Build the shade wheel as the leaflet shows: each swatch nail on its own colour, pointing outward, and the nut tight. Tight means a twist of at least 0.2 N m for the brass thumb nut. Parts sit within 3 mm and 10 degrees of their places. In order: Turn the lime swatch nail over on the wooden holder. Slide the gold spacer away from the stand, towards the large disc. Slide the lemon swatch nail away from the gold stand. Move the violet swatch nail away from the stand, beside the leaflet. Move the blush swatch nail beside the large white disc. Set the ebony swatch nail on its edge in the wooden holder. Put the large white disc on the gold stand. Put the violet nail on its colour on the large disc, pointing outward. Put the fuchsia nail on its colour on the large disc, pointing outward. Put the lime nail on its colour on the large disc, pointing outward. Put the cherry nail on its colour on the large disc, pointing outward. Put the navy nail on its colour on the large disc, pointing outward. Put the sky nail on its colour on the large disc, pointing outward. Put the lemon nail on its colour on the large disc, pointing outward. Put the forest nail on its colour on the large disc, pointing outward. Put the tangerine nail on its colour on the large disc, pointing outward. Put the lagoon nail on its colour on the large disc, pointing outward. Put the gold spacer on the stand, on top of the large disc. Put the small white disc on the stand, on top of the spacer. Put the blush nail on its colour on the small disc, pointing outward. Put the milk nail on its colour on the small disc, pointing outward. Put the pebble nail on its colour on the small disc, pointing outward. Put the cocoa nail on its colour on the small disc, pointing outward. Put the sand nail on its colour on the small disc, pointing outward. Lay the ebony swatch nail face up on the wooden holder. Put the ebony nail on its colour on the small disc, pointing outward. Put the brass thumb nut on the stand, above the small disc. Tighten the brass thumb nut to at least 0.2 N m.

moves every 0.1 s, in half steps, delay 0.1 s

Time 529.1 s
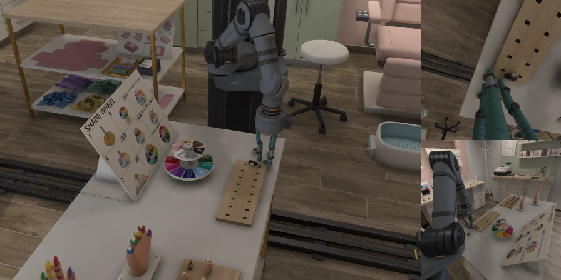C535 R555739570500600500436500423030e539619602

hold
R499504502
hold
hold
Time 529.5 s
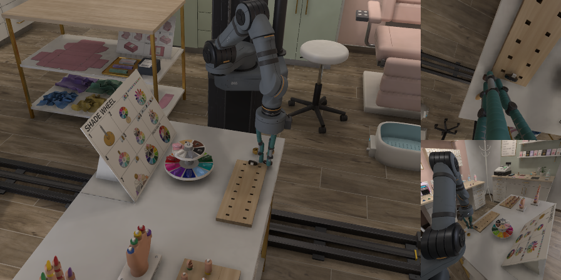C535 R555740570500600499436500423020e538619602

hold
hold
R493484501502506501500
R480462501502518501500
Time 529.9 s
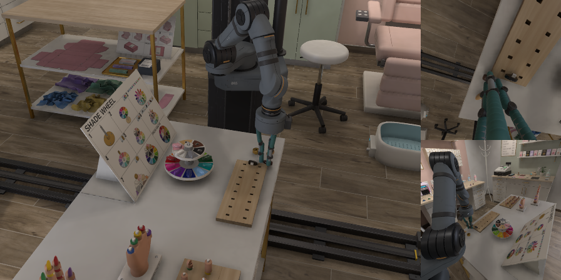C535 R555739570500600499435500424019e538619603

R456430497500546500500
R431408496500572500500
R407398495502594501500
R395402494502608501500
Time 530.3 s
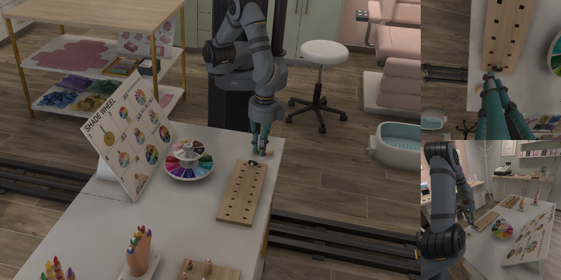C535 R544723569501600499411500455019e526609612

R392430495502614501500
R390462494502614501500
R391486492502614501500
R391496492501614503500
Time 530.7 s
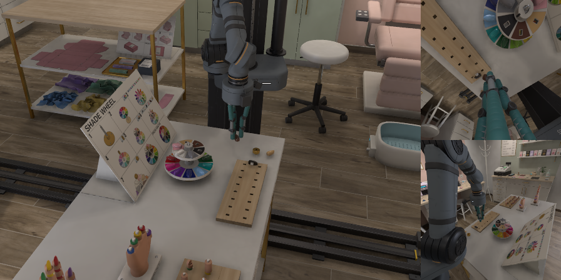C535 R521710568501600500407501536019e513606618

R395500494501610503500
R405502496501600503500e455508499
R426504496499574502500
R451508498499548502500
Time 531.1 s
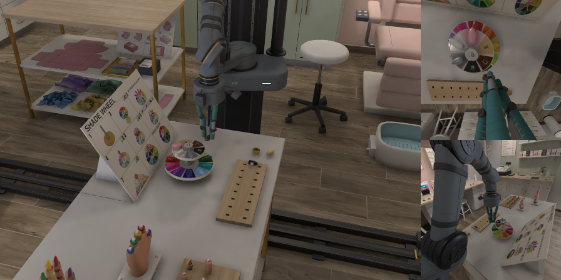C535 R499710567501600501459500591019e504607617

R477510497499526502500
R494510498
R500508500
hold
